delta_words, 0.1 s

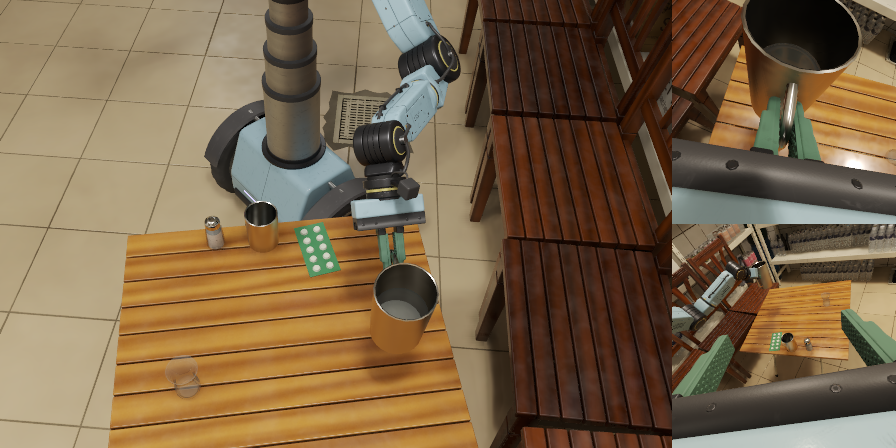R -438 532 1190, 47 32 -82, -88 10 -46, 110. L 116 848 585, 13 67 -74, -99 1 -16, 10. Camera 1734, 2 78 63, 100 -2 0

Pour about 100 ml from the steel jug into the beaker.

R up 2 tipaway 0 L up 3 away 1 tipnear 1 close 10
